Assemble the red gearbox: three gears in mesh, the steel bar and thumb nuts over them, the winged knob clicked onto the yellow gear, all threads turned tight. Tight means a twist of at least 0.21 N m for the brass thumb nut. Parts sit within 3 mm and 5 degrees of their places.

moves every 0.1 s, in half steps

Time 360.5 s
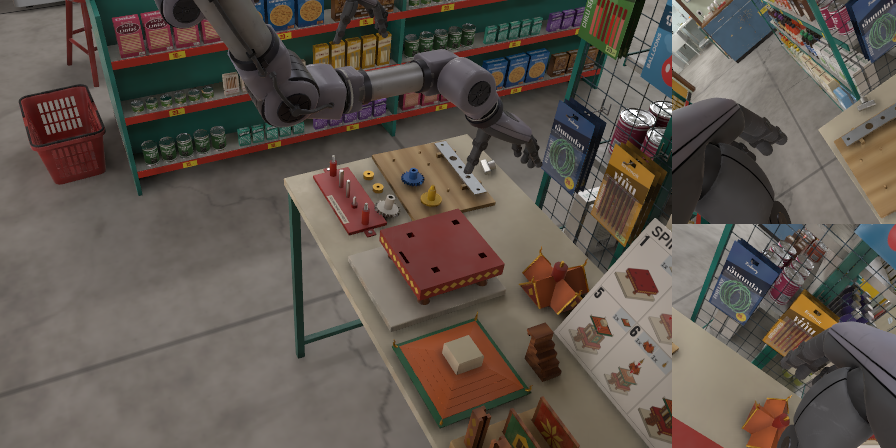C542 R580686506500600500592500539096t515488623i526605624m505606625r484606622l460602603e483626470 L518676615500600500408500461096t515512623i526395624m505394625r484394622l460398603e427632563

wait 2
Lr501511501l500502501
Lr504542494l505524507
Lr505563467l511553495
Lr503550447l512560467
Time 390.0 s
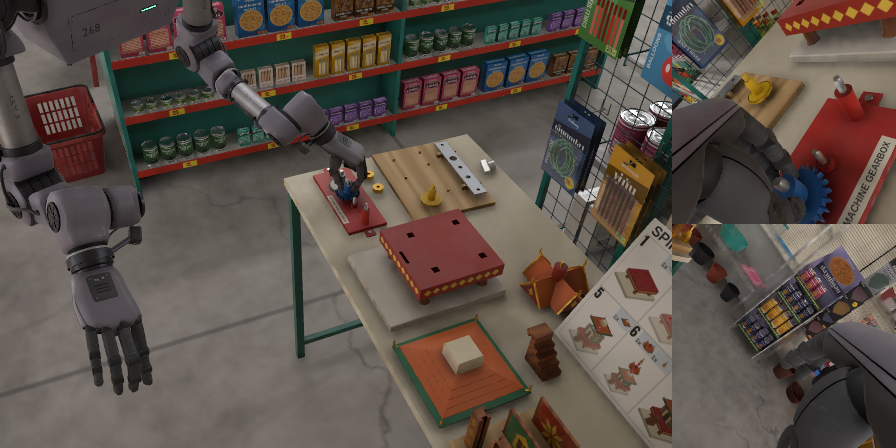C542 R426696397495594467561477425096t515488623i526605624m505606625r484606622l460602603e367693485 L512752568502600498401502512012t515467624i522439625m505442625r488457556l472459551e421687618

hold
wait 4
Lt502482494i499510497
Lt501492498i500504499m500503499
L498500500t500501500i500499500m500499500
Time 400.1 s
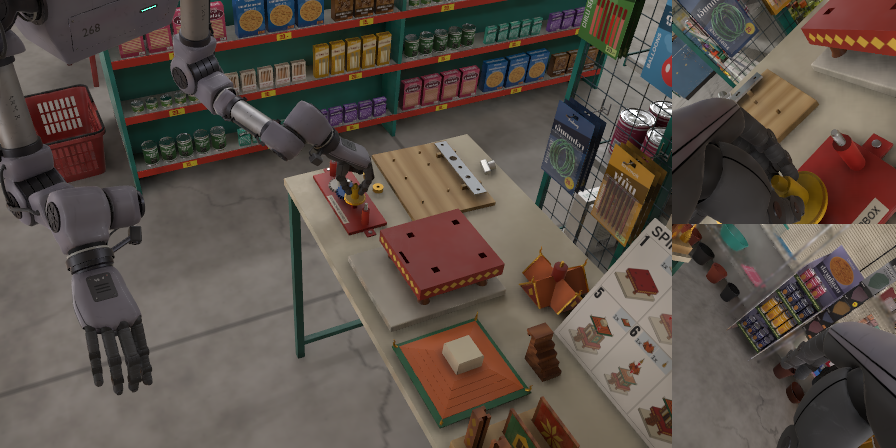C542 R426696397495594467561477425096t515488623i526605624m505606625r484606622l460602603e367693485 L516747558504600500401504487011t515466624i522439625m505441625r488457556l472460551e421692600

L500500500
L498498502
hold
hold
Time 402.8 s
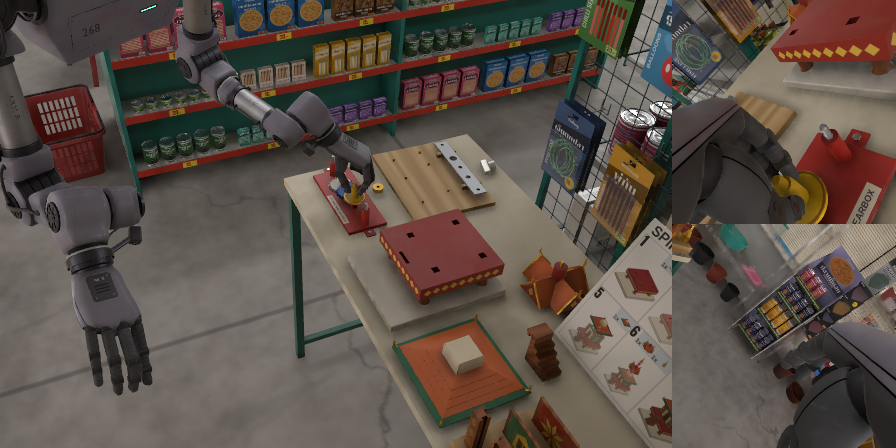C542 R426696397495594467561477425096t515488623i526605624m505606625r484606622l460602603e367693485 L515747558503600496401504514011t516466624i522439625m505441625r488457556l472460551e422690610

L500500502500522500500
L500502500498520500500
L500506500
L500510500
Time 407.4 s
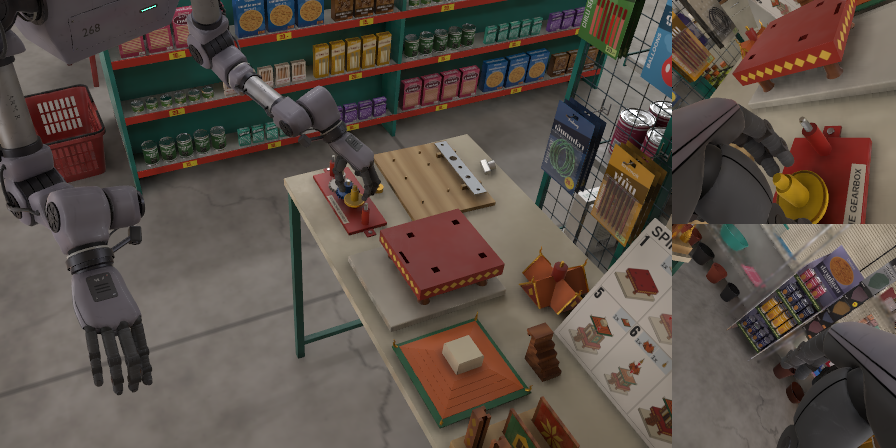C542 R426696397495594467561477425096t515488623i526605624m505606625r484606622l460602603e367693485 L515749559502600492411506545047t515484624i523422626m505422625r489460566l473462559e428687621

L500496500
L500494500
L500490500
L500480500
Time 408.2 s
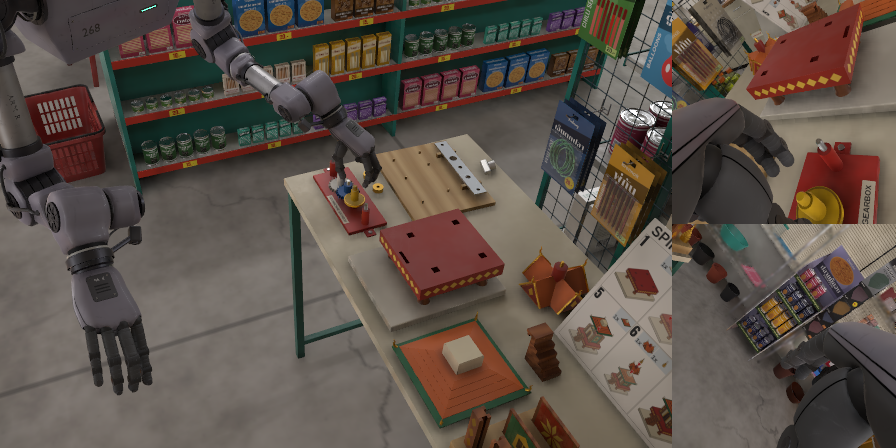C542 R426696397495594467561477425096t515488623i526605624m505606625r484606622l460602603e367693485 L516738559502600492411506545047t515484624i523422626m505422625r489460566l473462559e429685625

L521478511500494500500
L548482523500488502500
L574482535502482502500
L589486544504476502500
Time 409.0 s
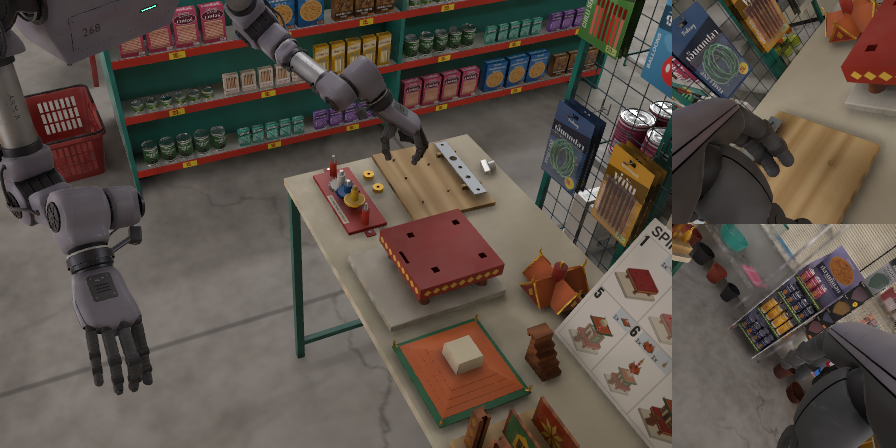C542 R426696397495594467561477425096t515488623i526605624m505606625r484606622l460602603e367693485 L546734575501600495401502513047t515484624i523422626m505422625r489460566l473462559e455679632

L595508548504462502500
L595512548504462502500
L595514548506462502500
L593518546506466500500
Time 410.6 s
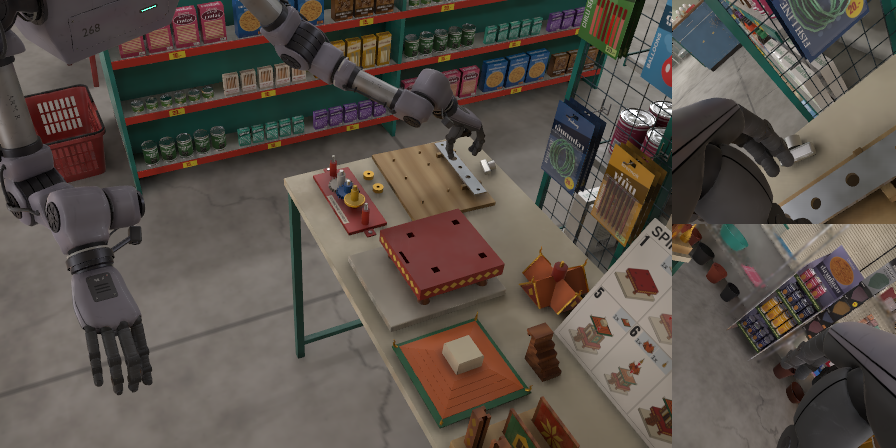C542 R426696397495594467561477425096t515488623i526605624m505606625r484606622l460602603e367693485 L585745594500600500406500467047t515484624i523422626m505422625r489460566l473462559e483678604

L500510500500500502500
L500522498
L500532496
L500536498
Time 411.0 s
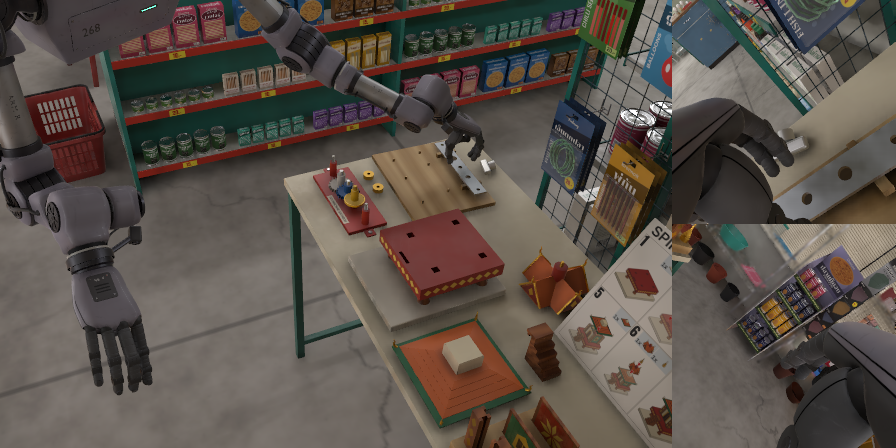C542 R426696397495594467561477425096t515488623i526605624m505606625r484606622l460602603e367693485 L585749594499600500406500467047t515484624i523422626m505422625r489460566l473462559e484678601

L500534500
L500530500
L500524500
L500516500
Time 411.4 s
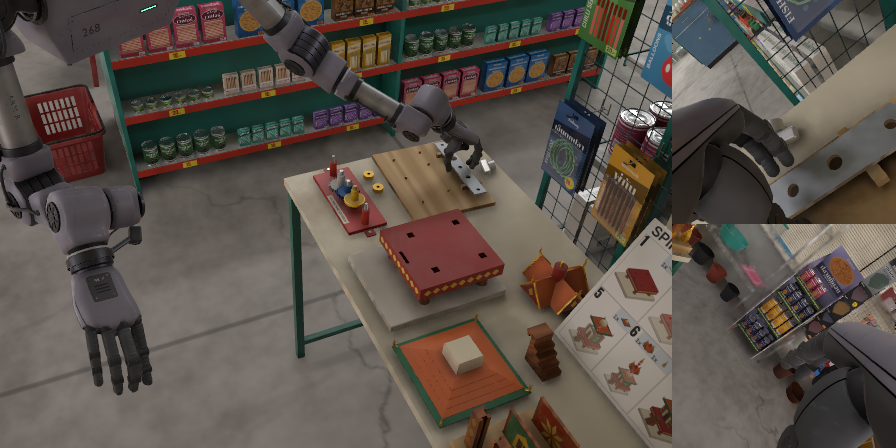C542 R426696397495594467561477425096t515488623i526605624m505606625r484606622l460602603e367693485 L584755594499600500406499467047t515484624i523422626m505422625r489460566l473462559e485678597

hold
hold
hold
Lt500496500i500504500m500504500
Lt500495500i500505500m500505500
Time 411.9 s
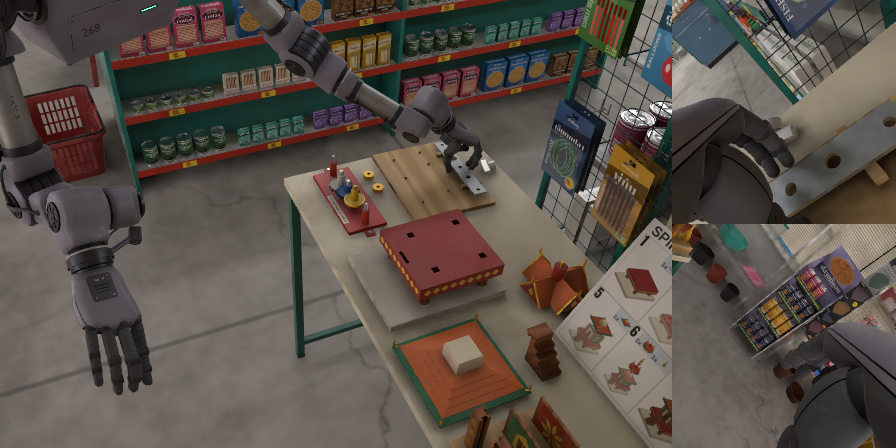C542 R426696397495594467561477425096t515488623i526605624m505606625r484606622l460602603e367693485 L584756594500600500406500467043t515482624i523424626m505424625r489460566l473462559e486678596

Lt500495500i499505500m500505500
Lt500496500i499506500m500505500
Lt500496500i499506500m500505500
Lt500496500i499506500m500505500
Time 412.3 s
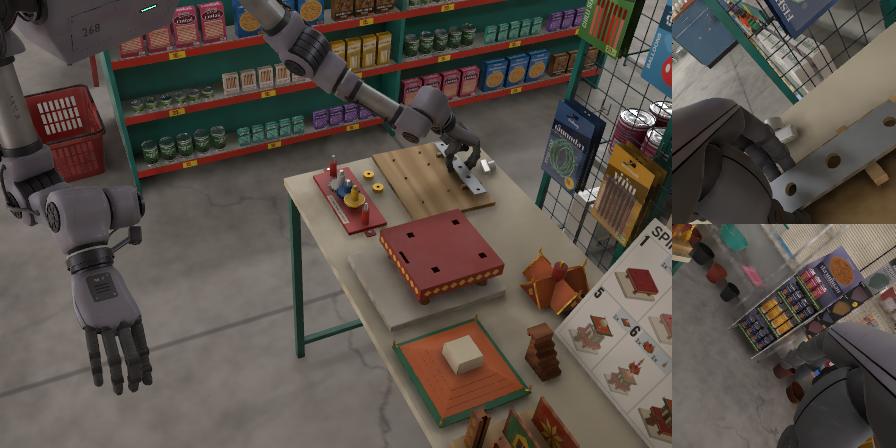C542 R426696397495594467561477425096t515488623i526605624m505606625r484606622l460602603e367693485 L584756594500600500406500467032t515478625i522431626m505430625r489460566l473462559e486678596

Lt500499500i500501500m500505500
Lt500496499i500503499m500502499
Lt501487497i499507498m500505498r500500498l500500498
Lt502478494i499511497m500508496r500500497
L500494500t502476493i499512497m500510496l500500497
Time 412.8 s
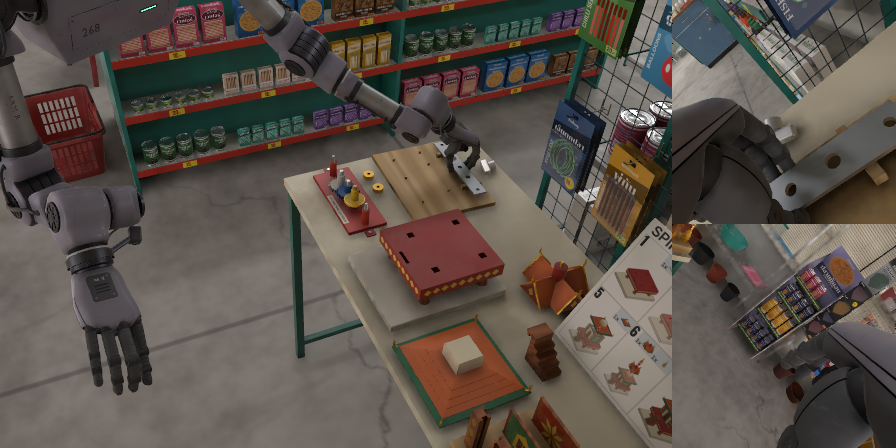C542 R426696397495594467561477425096t515488623i526605624m505606625r484606622l460602603e367693485 L584756594500600500406500467029t515476624i522432625m505432625r489460563l473462558e486678596

L500482500i499513497r500500497
L500472500500502500500r500500497l500500498
L496472498500508500500l500500498
L482472495500522500500m500510496r500500497l500500498
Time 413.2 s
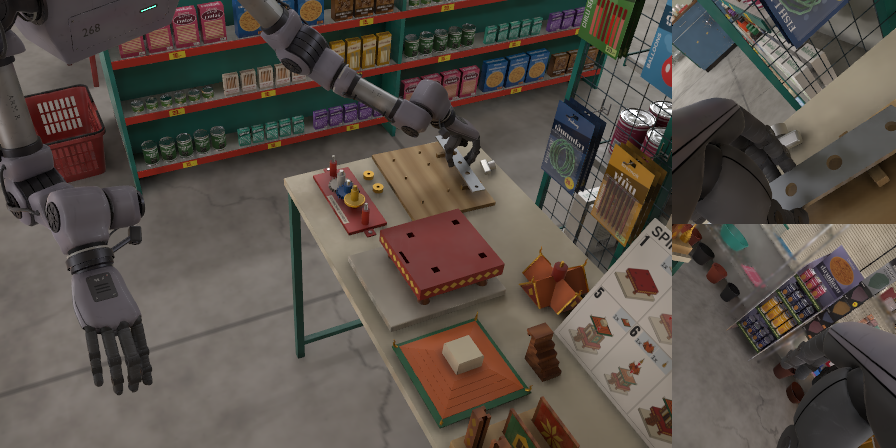C542 R426696397495594467561477425096t515488623i526605624m505606625r484606622l460602603e367693485 L583751593500600500404500471029t515476624i522432626m505432625r489460560l473462555e484678600

L461468486500540500500
L443468480500556500500r500499497l500499498
L436470476500568500500
L438474476498572500500
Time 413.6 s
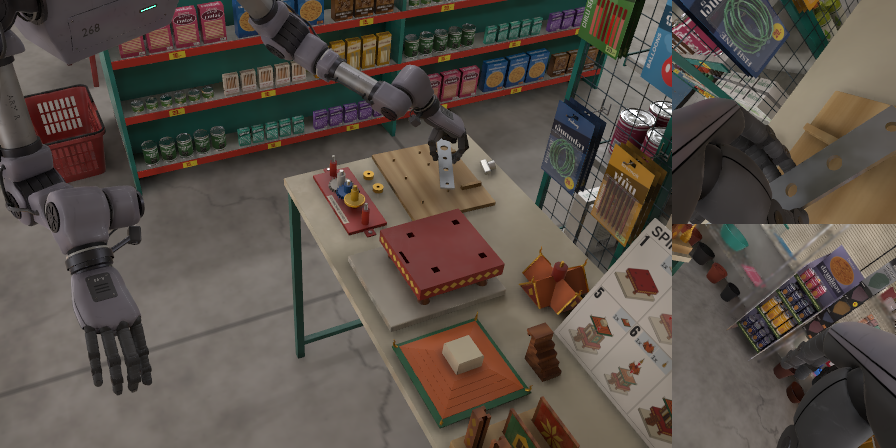C542 R426696397495594467561477425096t515488623i526605624m505606625r484606622l460602603e367693485 L572745590500600501401500511029t515476624i522433626m505432625r488459557l473461553e474679618

L442478478498572502500m500510497r500499499l500499498
L445482480498572502500
L449486479498570500500
L451486481498572500500r500499499l500499499
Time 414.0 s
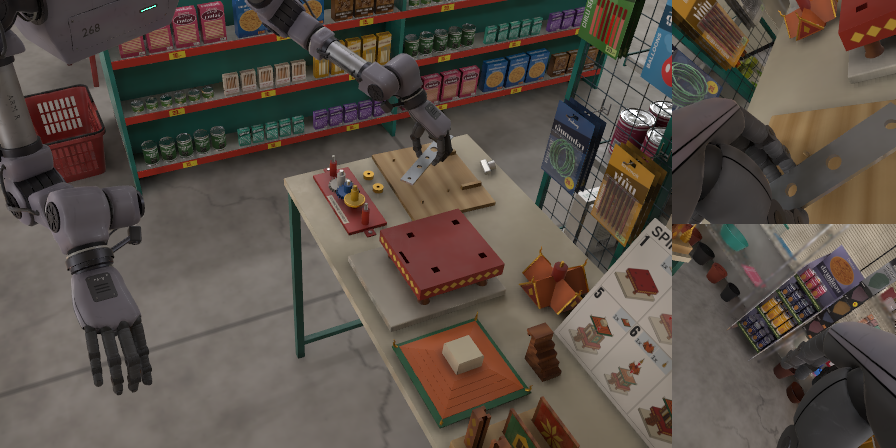C542 R426696397495594467561477425096t515488623i526605624m505606625r484606622l460602603e367693485 L560742585500600501418500558029t515476624i522432626m505432625r488458556l472460551e471671632

L451486481498574502500
L453486483498572502500
L453488481498572502500
L453490481498572500500
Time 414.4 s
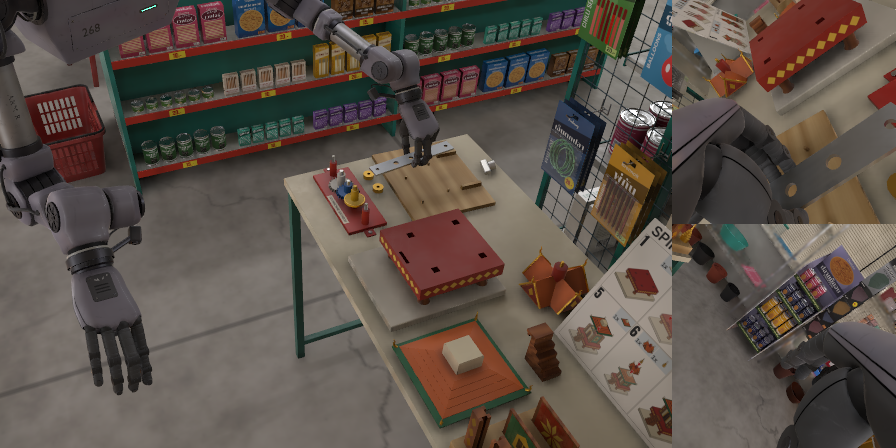C542 R426696397495594467561477425096t515488623i526605624m505606625r484606622l460602603e367693485 L550740581500600501458499591029t515476624i522432626m505432625r488457556l472459550e474663639

L453490481498572500500
L455490483498570502500
L453490481500572502500
L453490481500572500500
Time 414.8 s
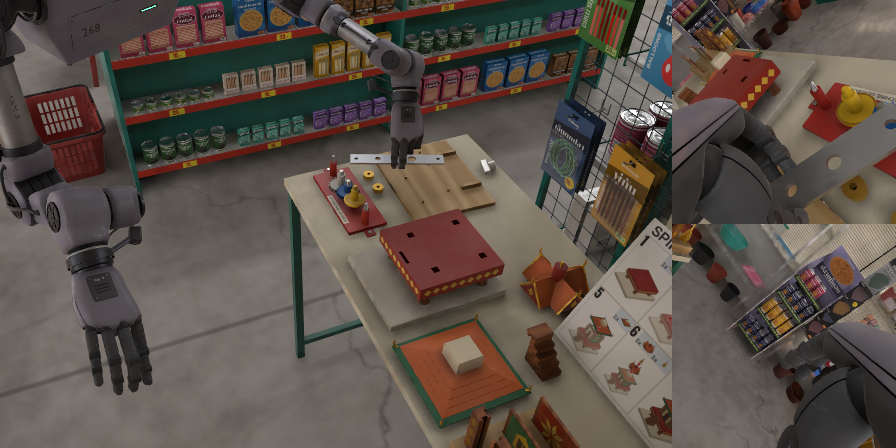C542 R426696397495594467561477425096t515488623i526605624m505606625r484606622l460602603e367693485 L540738578501600501507499600029t515476624i522432626m505432625r488457556l472459550e478661638

L449492479498572500500
L449494479498570502500
L447494479500572502500
L444496478500572502500
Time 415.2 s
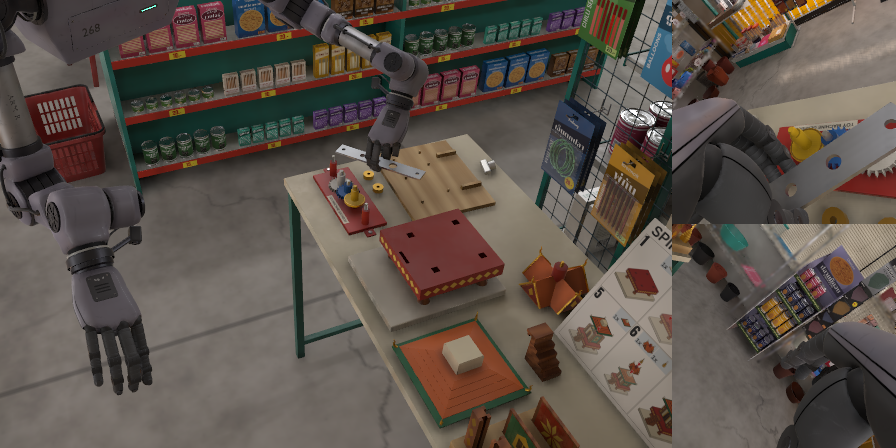C542 R426696397495594467561477425096t515488623i526605624m505606625r484606622l460602603e367693485 L529737574501600500555500584029t515476624i522432626m505432625r488457556l472459550e478666633

L438498476500572502500
L434504474500570500500
L430510472502568500500t504478494i499513496
L442514476502554502500
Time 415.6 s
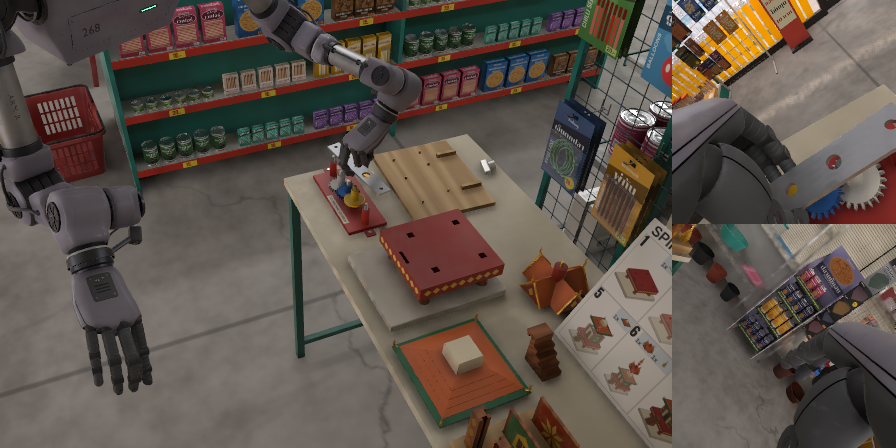C542 R426696397495594467561477425096t515488623i526605624m505606625r484606622l460602603e367693485 L515739569501600500587500549029t515476624i522433626m505432625r488457556l472459550e474676623

L465514484500532502500
L486510495500516500500
L496506500
hold
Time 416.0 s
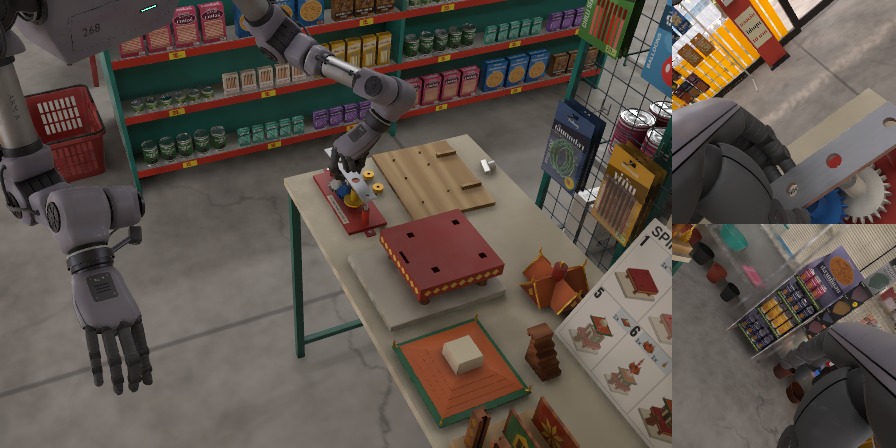C542 R426696397495594467561477425096t515488623i526605624m505606625r484606622l460602603e367693485 L512741567500600500592500539029t516476624i522433626m505433625r488457556l472459550e470681617

hold
hold
hold
L502500498502502502500
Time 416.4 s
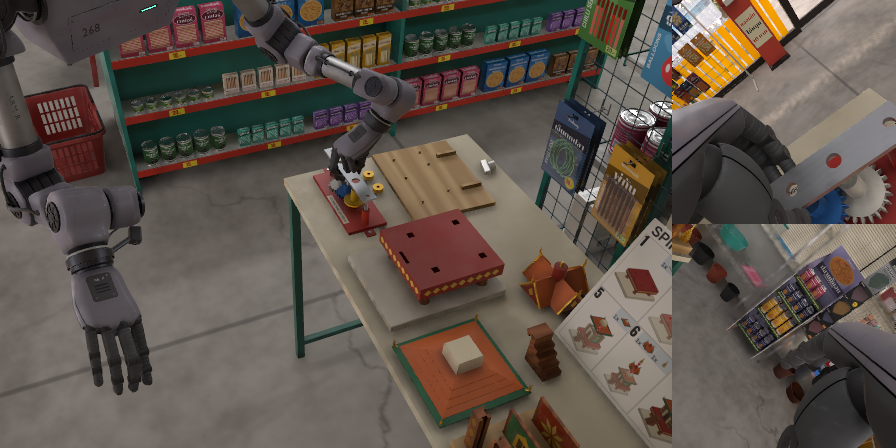C542 R426696397495594467561477425096t515488623i526605624m505606625r484606622l460602603e367693485 L512741567500600500592500539029t516476624i522433626m505433625r488457556l472459550e470681617

L502498494502506504500t501477493
L501500492502506504500
L500506496502504502500
L500510500
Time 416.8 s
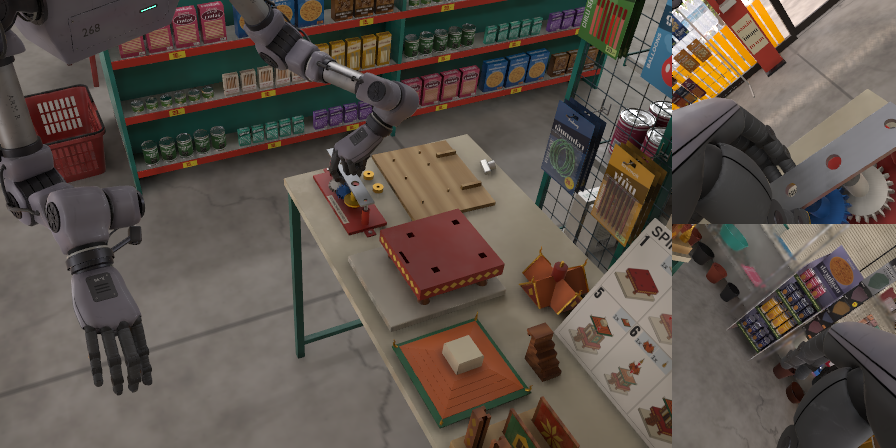C542 R426696397495594467561477425096t515488623i526605624m505606625r484606622l460602603e367693485 L512742566498600501593501536029t515476624i522433626m505432625r488457556l472459550e470682613

L500512502
L500510500
L500510500
L500510500
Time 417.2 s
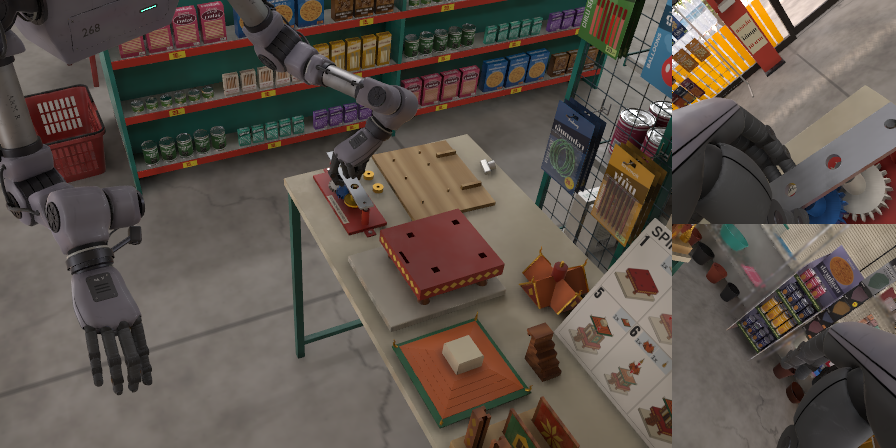C542 R426696397495594467561477425096t515488623i526605624m505606625r484606622l460602603e367693485 L512745566498600501593501536027t515475624i522433625m505433625r488457556l472459550e470683612

L502512502
L500494498t502484495i499510497m500506498
Lt501491498i499507498m500504499
Lm500504499
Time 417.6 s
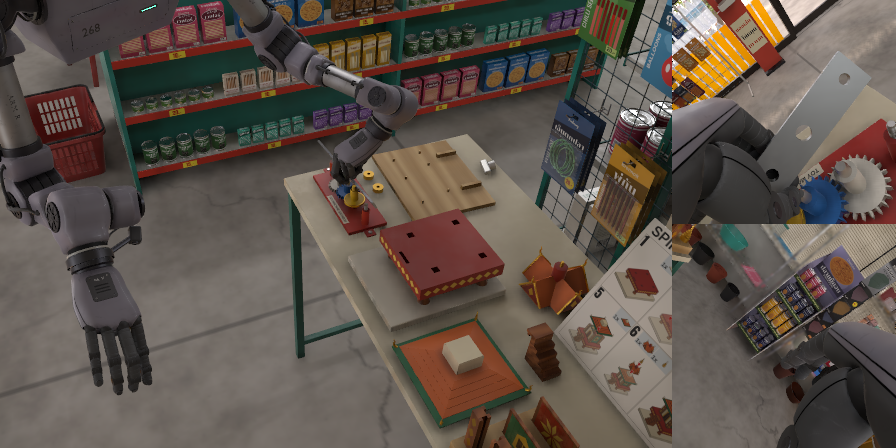C542 R426696397495594467561477425096t515488623i526605624m505606625r484606622l460602603e367693485 L512744566498600501593501536000t517459620i521446622m505444621r488457556l472459550e470683611

L500498502t499493499i500505500m500503500
Lt499492498i500506499m500503500
Lt500491497i499507499m500503500
L500494500t500495498i500503499m500501500
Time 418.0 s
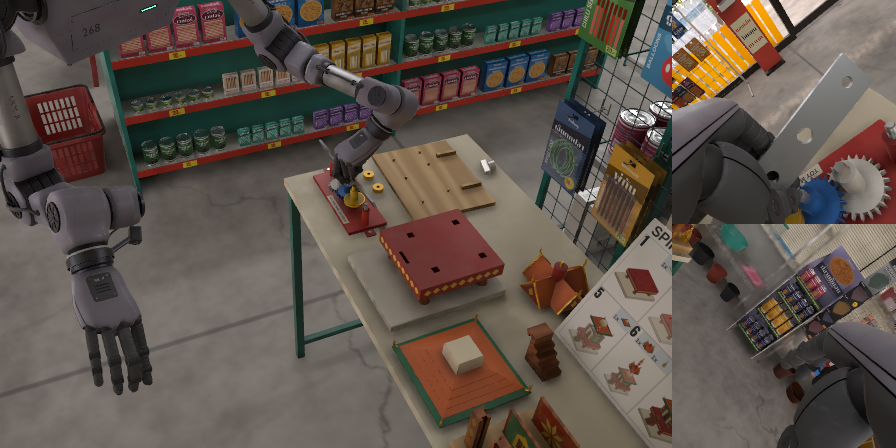C542 R426696397495594467561477425096t515488623i526605624m505606625r484606622l460602603e367693485 L512744567498600502593501536000t516459622i521447623m505447622r488457556l472459550e470683612

L500480500t501500499i500499499m500499499
L500466502t501501499i500498499m500498499
L496456504
L487442513t500500499i500498500m500499500
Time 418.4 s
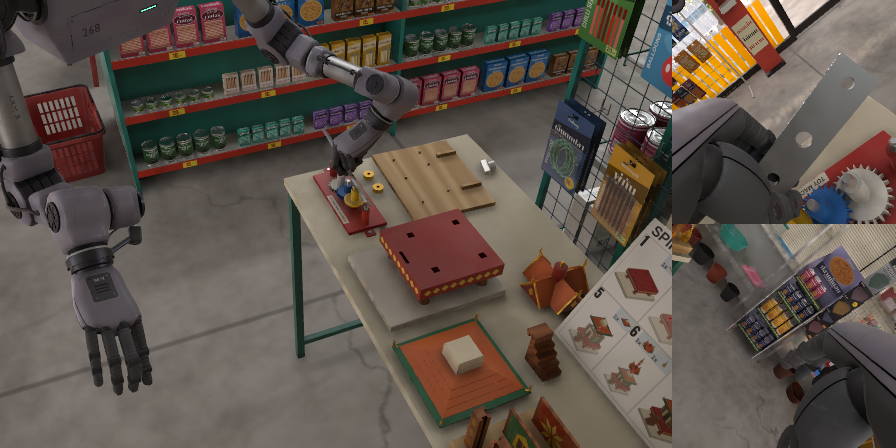C542 R426696397495594467561477425096t515488623i526605624m505606625r484606622l460602603e367693485 L511737567499600502593501536003t516462622i521445623m505444622r488457556l472459550e471681616

L472422528t500499500i500498500m500499500
L457408543500500500500t500503500i501494501m500496500
L449408549t499512502i501487502m500489502r500502505l500501504
L449422543t499514502m500488503r500501505
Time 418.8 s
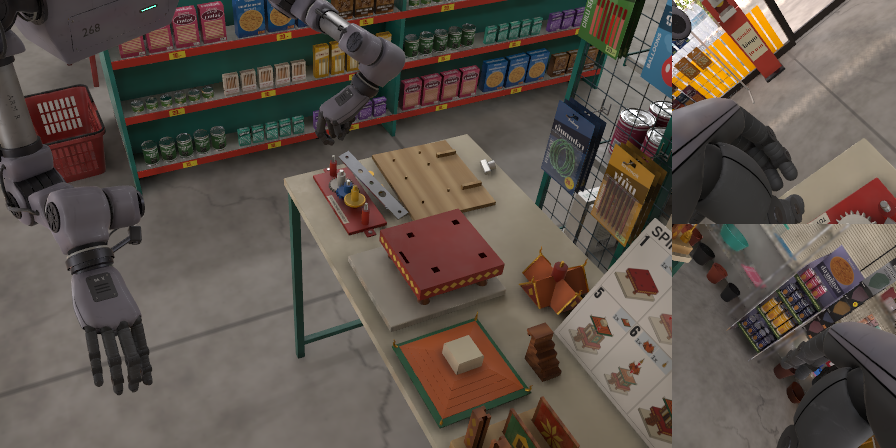C542 R426696397495594467561477425096t515488623i526605624m505606625r484606622l460602603e367693485 L503719576500600502593499536019t516469623i522435624m505436623r488459558l472460552e476663639

L456442535t499511502i501492501m500491502r500501505l500501504
L469464524m500495501r500501506l500501504
L485484511t500503501i500498501l500501504
L494498502m500499501r500501504l500501504
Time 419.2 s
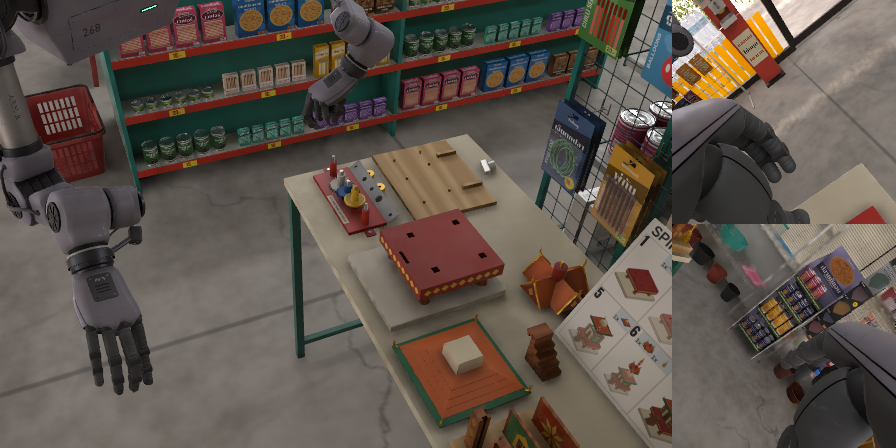C542 R426696397495594467561477425096t515488623i526605624m505606625r484606622l460602603e367693485 L497713580499600502593500536034t515477624i523429625m505429625r489460565l473461558e487634650

Ll500501502
Lr500500501l500501501
hold
hold
